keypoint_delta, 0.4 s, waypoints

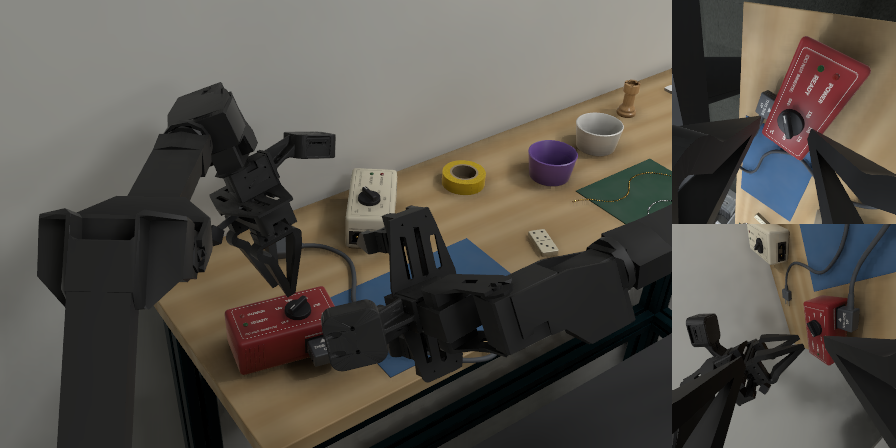R 32 546 634, -46 46 76, 22 89 -40, 66. L -62 613 709, 35 90 -25, -45 39 80, 40. Camera 711, 0 60 80, 100 1 0

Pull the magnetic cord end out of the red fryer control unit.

R501501500500499499499499498 L509494475467506571481526513
